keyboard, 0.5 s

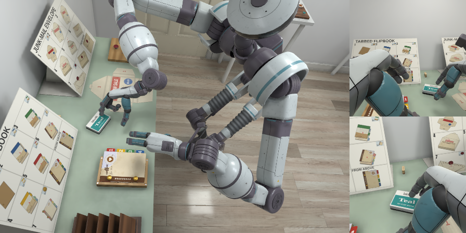R -133 908 614, -23 82 -52, -92 0 40, 57, tips 21 5 154, 21 111 155, 9 54 92. L 11 829 477, -46 73 50, 89 41 21, 85, tips 22 -6 153, 30 -111 154, 6 -111 154. Base. Camera 1773, 12 81 58, 99 -15 0

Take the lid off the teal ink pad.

R> a28 f6 w59 k7 j3 L> a94 f29 w60 k17 e12 l9
